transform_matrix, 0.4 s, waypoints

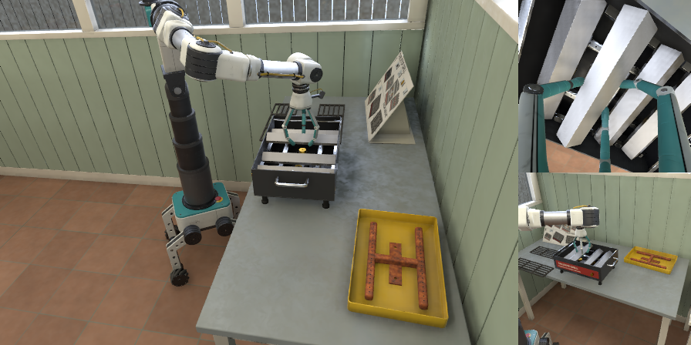R 400 -504 147, 0 0 -100, -48 -88 0, 67, tips 0 -48 199, 31 19 199, -30 19 198. Base. Camera -66 -1710 908, 19 80 -57, 95 -29 -9
matrix: 0.877 -0.481 0.000 0.400 -0.481 -0.877 0.001 -0.504 -0.001 -0.001 -1.000 0.147; gripper: 0.067; thumb: 0.000 -0.048 0.199; index: 0.031 0.019 0.199; middle: -0.030 0.019 0.198
base: 0.000 0.000 0.000

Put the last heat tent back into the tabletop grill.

matrix: 0.872 -0.489 0.003 0.399 -0.489 -0.872 0.003 -0.504 0.001 -0.004 -1.000 0.116; gripper: 0.052; thumb: 0.000 -0.025 0.196; index: 0.027 0.003 0.197; middle: -0.025 0.002 0.195
base: 0.000 0.001 0.000
